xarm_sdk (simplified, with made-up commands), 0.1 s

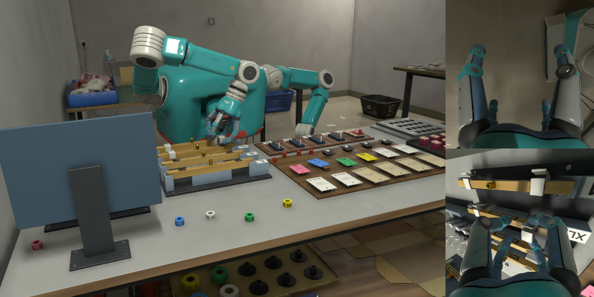R 399 -176 906, -8 -46 -88, 82 48 -32, 41, tips 0 -27 123, 27 0 123, 0 28 123, -27 0 123. L 147 399 545, 0 0 -100, 55 -83 0, 126, tips 0 73 123, 73 0 123, 0 -73 123, -73 0 123. Base. Camera 1358 -677 1241, -83 45 -33, 49 87 -4
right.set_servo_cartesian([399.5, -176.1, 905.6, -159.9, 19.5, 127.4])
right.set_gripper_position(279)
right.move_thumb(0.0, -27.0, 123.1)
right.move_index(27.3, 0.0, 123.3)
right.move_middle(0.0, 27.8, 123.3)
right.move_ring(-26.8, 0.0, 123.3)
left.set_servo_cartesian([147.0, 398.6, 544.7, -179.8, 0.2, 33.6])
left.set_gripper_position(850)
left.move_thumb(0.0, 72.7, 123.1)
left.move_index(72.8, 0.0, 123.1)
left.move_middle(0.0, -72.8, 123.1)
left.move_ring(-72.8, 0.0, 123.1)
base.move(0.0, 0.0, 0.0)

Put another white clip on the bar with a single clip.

right.set_servo_cartesian([402.5, -177.0, 898.5, -159.7, 20.2, 127.5])
right.set_gripper_position(178)
right.move_thumb(0.0, -27.0, 123.5)
right.move_index(22.8, 0.0, 122.3)
right.move_middle(0.0, 22.8, 122.2)
right.move_ring(-27.1, 0.0, 123.4)
left.set_servo_cartesian([147.0, 398.5, 544.7, -179.8, 0.2, 33.6])
